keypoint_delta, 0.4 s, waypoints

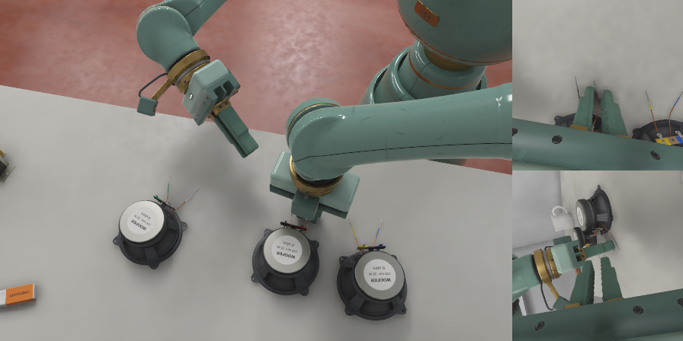R -28 544 343, 58 41 -70, -33 91 27, 11. L 65 619 268, 0 100 0, 92 0 -40, 12. Camera 631, -2 87 49, 100 3 0

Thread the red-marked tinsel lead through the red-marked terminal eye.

R500500500 L512493524479495457479495457
